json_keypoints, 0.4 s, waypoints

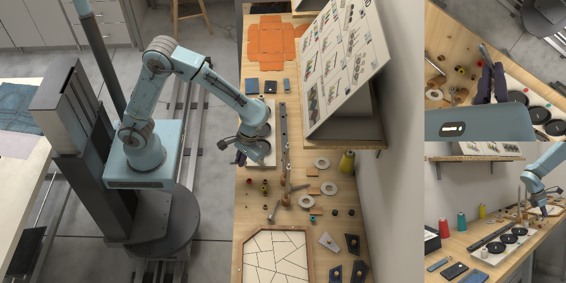R 454 -161 88, -28 -28 -92, -72 70 0, 6. Base. Camera 535 -960 1169, -13 63 -77, 99 8 -10
{"arm": {"points": [487.6, -127.2, 198.1, 463.9, -170.0, 87.8, 444.9, -151.5, 87.9]}, "base": [0.0, 0.0, 0.000]}

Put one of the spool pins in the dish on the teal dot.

{"arm": {"points": [538.6, 0.9, 178.5, 477.1, -67.8, 101.1, 463.6, -53.0, 101.2]}, "base": [0.0, 0.2, 0.000]}
